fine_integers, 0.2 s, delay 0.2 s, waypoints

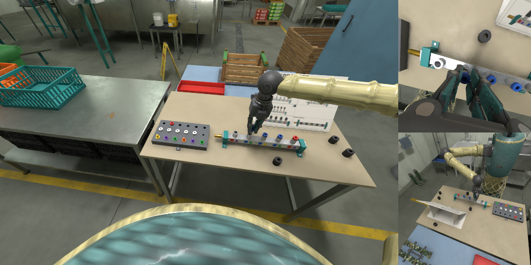R 665 -169 99, 0 1 -100, -1 -100 -1, 18. Base. Camera 128 11 618, 66 10 -74, 15 -99 0
66469,-16882,9927,-31325,110,31,1833,0,0,0

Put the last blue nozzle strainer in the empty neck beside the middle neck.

66501,-16842,8509,-31415,4,2,1045,7,0,-2
